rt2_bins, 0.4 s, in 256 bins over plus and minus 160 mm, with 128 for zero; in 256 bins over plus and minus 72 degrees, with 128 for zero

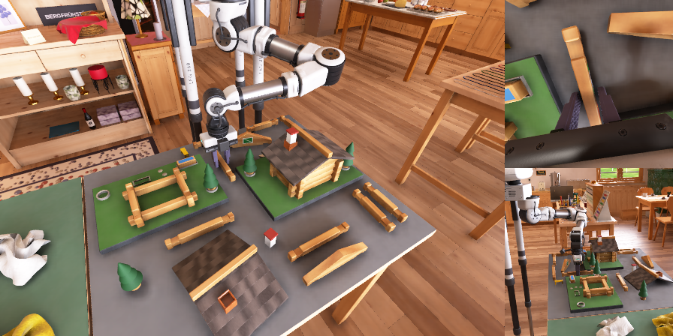R 520 -141 816, 0 0 -100, -14 99 0, 30. Base. Camera 1160 -268 1372, -69 26 -67, 35 94 0

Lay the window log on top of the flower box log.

0 128 128 128 128 128 128 255 128 128 128
